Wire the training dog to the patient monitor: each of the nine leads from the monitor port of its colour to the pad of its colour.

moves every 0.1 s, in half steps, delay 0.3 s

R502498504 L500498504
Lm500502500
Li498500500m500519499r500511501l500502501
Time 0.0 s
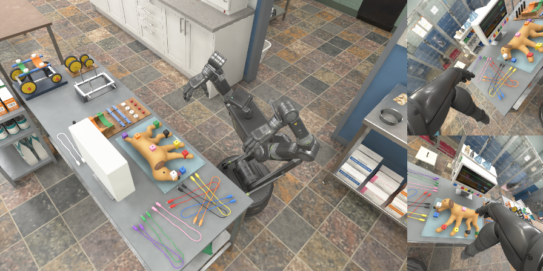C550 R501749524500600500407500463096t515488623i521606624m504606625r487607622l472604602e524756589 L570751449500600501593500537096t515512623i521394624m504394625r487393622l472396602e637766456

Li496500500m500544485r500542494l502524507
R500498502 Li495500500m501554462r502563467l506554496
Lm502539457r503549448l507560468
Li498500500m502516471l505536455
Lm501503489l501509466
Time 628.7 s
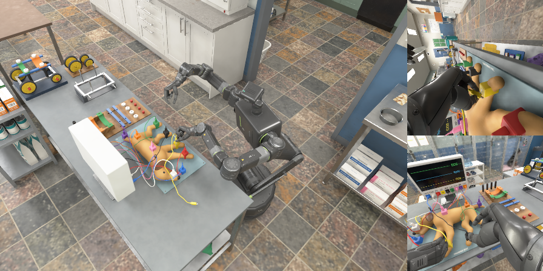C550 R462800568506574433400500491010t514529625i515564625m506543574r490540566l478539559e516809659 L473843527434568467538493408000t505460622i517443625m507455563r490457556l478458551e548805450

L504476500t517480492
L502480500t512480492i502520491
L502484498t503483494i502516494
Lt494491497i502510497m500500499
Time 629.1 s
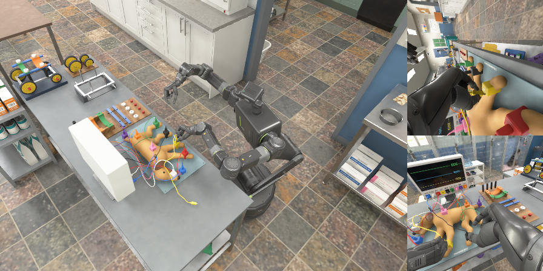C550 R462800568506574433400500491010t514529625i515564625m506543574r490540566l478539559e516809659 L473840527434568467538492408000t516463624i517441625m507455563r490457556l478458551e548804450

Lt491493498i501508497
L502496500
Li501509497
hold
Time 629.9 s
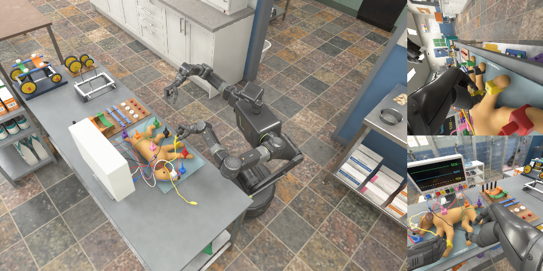C550 R462800568506574433400500491010t514529625i515564625m506543574r490540566l478539559e516809659 L473838527434568467538492408001t516464624i516441625m507455562r490457556l478458551e548802450

L502502506
L502508502
L502510500
L504512500
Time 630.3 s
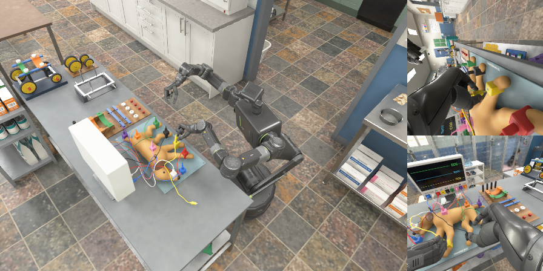C550 R462800568506574433400500491010t514529625i515564625m506543574r490540566l478539559e516809659 L474838528434567467538493408001t515464624i516441625m507455562r490457556l478458551e548802451

L502510498e500502500
L502508498t499492498
Lt500491498i502510497
Lt500489497i502512496
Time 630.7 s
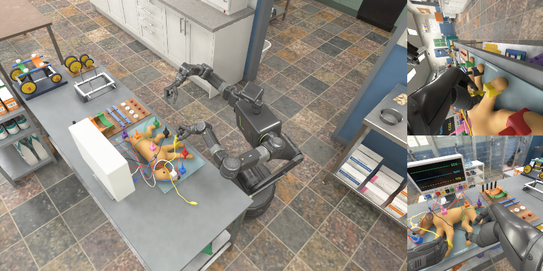C550 R462800568506574433400500491010t514529625i515564625m506543574r490540566l478539559e516809659 L474841528434567467538493408001t514464624i516441625m507455563r490457556l478458551e547804451

Lt502487496i503514495
L502502496t504485495i503516494
Lt504483494i502517493
Lt505482493i502519492
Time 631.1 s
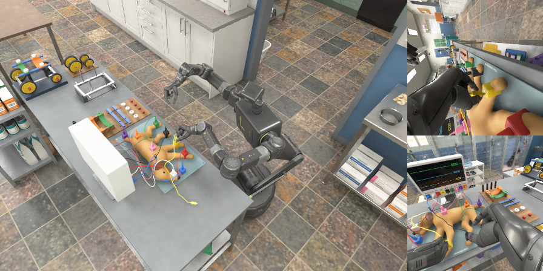C550 R462800568506574433400500491010t514529625i515564625m506543574r490540566l478539559e516809659 L473841528434567467538493408000t511464624i516441625m507455563r490457556l478458551e547804451

hold
hold
hold
hold
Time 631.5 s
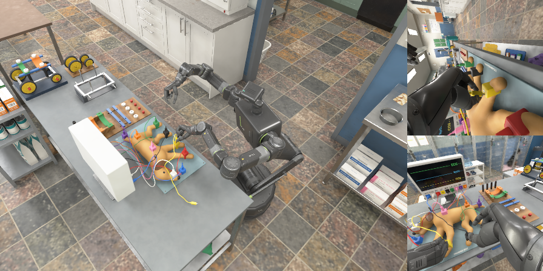C550 R462800568506574433400500491010t514529625i515564625m506543574r490540566l478539559e516809659 L473842528434567467538493408000t510463623i516442625m507455563r490457556l478458551e547804451

hold
L502502498
L502504498
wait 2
Lt508482494
